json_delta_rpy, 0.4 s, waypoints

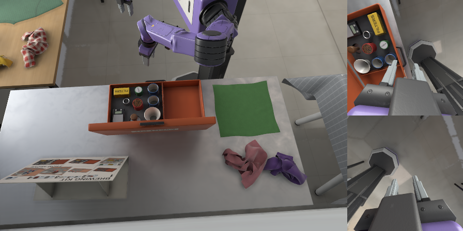R 366 -201 203, 0 0 -100, 70 -71 0, 41. L 359 137 206, 9 -7 -99, -71 -71 -1, 43. Base. Camera 492 825 1111, -14 -38 -92, -93 36 -1

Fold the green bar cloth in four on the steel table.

{"right": {"position": {"x": 2.7, "y": 0.0, "z": -0.9}, "rotation": {"roll": 0.0, "pitch": 0.2, "yaw": 0.0}}, "left": {"position": {"x": 2.8, "y": 0.0, "z": -1.0}, "rotation": {"roll": 0.0, "pitch": 0.1, "yaw": 0.0}}, "base": {"forward": -28.1, "left": 0.0, "turn_left": 0.0}}
